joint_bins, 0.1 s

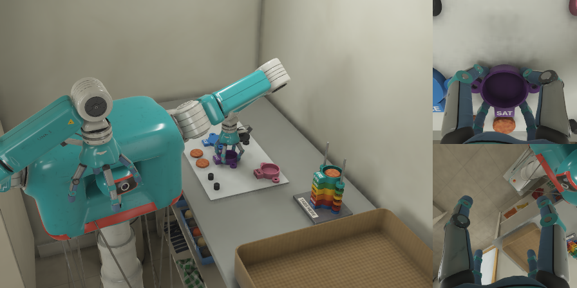R joints 113 40 -52 91 120 -116 -2, 345 -78 1313, 0 0 -100, 0 100 0, 126, tips 0 -73 123, 72 0 123, 0 72 123, -72 0 123. L joints 116 108 108 116 -87 -44 16, -183 536 887, -1 1 -100, 80 60 0, 70, tips 0 41 123, 42 0 123, 0 -43 123, -42 0 123. Torso joints 492. Base. Camera 1149 -239 1925, -74 40 -54, 47 88 0

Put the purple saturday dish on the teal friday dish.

128 128 128 128 128 128 128 255 128 128 128 128 128 128 128 128 128 128 128 128 127 125 126 130 126 125 130 112 128 128 128 128 128 128 128 128 128 128 128 128 128 128 128 128
